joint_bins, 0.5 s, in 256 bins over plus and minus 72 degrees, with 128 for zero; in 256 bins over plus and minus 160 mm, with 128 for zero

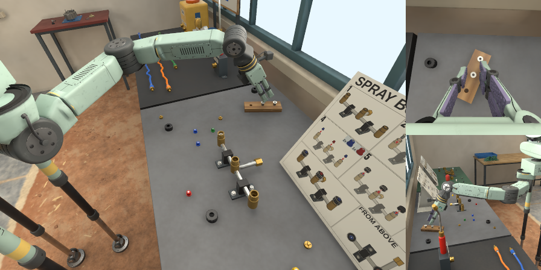R joints -55 98 87 79 99 68 -33, 925 161 871, 51 5 -86, 9 -100 0, 26. Torso joints 577. Base. Camera 575 -465 1313, 12 73 -68, 97 -23 -8

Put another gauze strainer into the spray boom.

127 125 131 130 131 125 126 55 128 128 128 128
